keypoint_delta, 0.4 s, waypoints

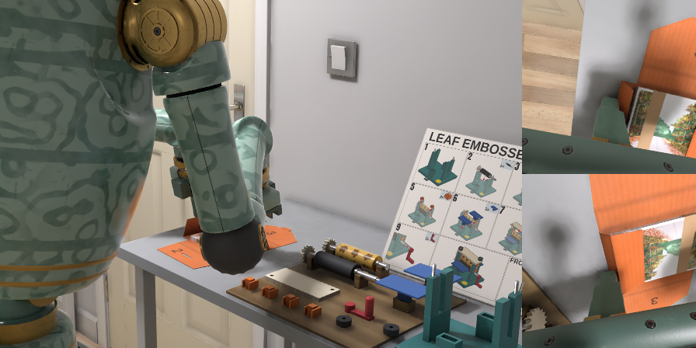R -4 532 1432, 9 97 22, -64 -11 76, 0. L -111 543 1564, 14 98 15, 63 3 -78, 0. Camera 558, 0 27 96, 100 -1 0

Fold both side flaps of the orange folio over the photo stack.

R496504505513500480513504481 L501500499503501496497501503
